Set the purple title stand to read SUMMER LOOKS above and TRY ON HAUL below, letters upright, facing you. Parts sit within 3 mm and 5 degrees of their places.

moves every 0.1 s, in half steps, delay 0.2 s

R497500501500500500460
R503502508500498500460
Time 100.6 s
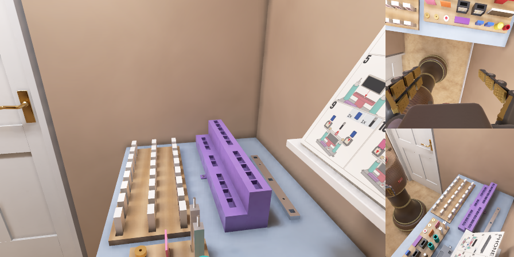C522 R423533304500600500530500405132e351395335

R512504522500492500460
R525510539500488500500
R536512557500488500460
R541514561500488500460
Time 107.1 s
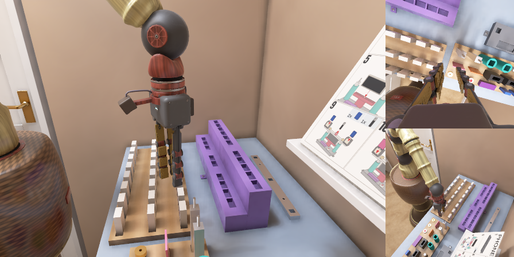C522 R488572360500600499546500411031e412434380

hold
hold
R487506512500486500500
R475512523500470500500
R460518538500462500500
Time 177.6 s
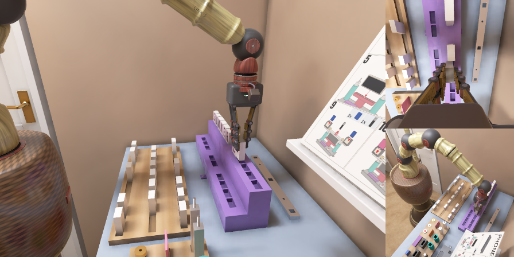C522 R537580413499600500599501512017e445461403

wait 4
R497500501
hold
R497500501
hold
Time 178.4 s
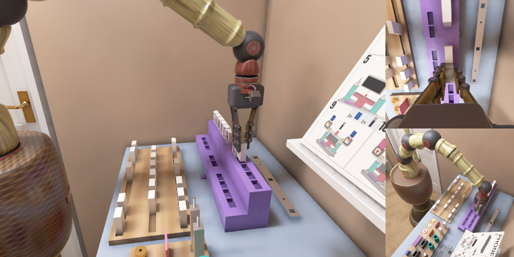C522 R537581414500600500599500512017e446462404

hold
R497504501
R496508500
R496512498
R498512499
R498512499
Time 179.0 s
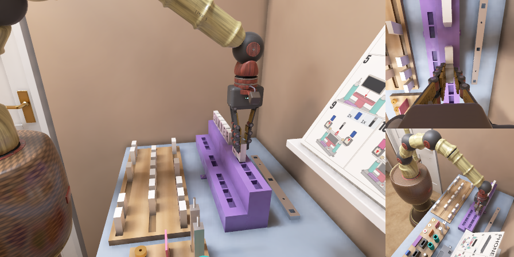C522 R537582414500600500599500512017e446462404

R497516501
R498516499
R498514499
R498508499
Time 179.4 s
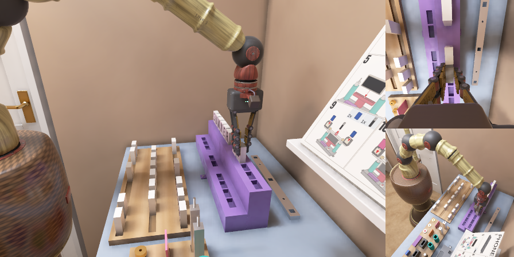C522 R537585414500600500599500512017e447463404

hold
hold
R497502501500500500510
R497502501500500500508
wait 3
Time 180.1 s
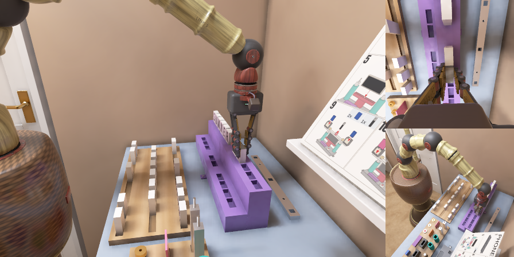C522 R537586414500600500599500512017e447464404

hold
hold
hold
hold
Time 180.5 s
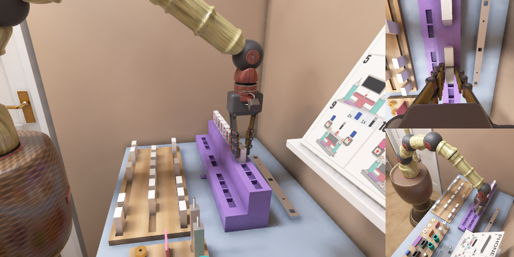C522 R537586414500600500599500512025e447464404

hold
R498476499
R496454498
R494438499
R481452497500500500506
R457476496
